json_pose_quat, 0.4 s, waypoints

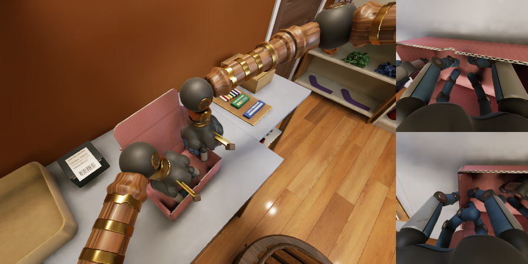R 624 -60 62, 1 -14 -99, 69 72 -9, 25, tips 0 -14 181, 26 4 183, 2 30 186, 25 0 113. L 610 59 30, 1 -39 -92, -73 63 -28, 34, tips 0 33 178, 21 0 179, 0 -20 180, -36 -1 178. Base. Camera 379 229 623, 44 -46 -77, -73 -68 -1
{"right": {"position": [0.624, -0.060, 0.062], "rotation": [0.028, 0.371, 0.926, -0.062], "gripper": 0.025, "thumb": [0.000, -0.014, 0.181], "index": [0.026, 0.004, 0.183], "middle": [0.002, 0.030, 0.186], "ring": [0.025, 0.000, 0.113]}, "left": {"position": [0.610, 0.059, 0.030], "rotation": [0.074, 0.389, -0.899, 0.187], "gripper": 0.034, "thumb": [0.000, 0.033, 0.178], "index": [0.021, 0.000, 0.179], "middle": [0.000, -0.020, 0.180], "ring": [-0.036, -0.001, 0.178]}, "base": [0.000, 0.000, 0.000]}

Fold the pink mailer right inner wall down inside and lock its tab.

{"right": {"position": [0.625, -0.057, 0.069], "rotation": [0.026, 0.372, 0.926, -0.064], "gripper": 0.010, "thumb": [0.000, 0.006, 0.168], "index": [0.018, -0.001, 0.180], "middle": [-0.001, 0.023, 0.184], "ring": [0.026, 0.000, 0.113]}, "left": {"position": [0.609, 0.058, 0.019], "rotation": [0.077, 0.388, -0.898, 0.193], "gripper": 0.043, "thumb": [0.000, 0.042, 0.181], "ring": [-0.050, 0.001, 0.183]}}
